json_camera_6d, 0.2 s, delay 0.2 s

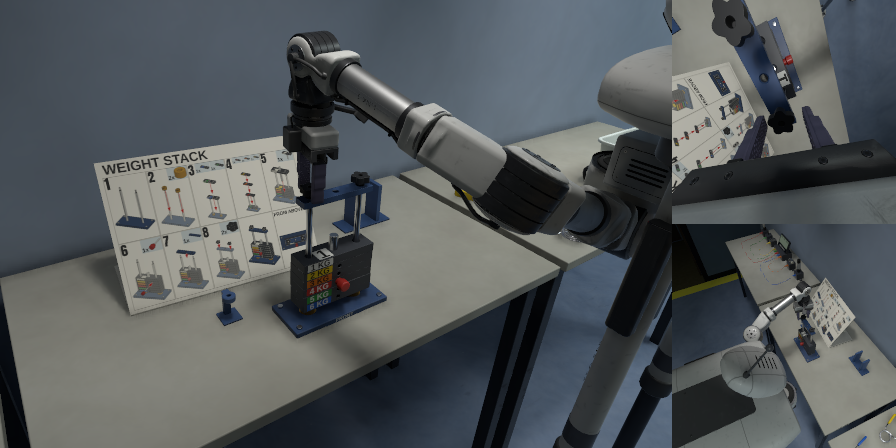R -44 -60 862, -5 87 49, 42 47 -78, 50. Base. Camera 652, 4 -87 -49
{"arm": {"position": [-0.044, -0.060, 0.862], "rotation": [0.907, -0.172, 0.386, 0.420, 0.466, -0.779], "gripper": 0.050}, "base": [0.000, 0.000, 0.000]}

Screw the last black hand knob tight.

{"arm": {"position": [-0.044, -0.061, 0.863], "rotation": [0.167, -0.482, 0.860, 0.985, 0.125, -0.121], "gripper": 0.050}, "base": [0.000, 0.000, 0.000]}
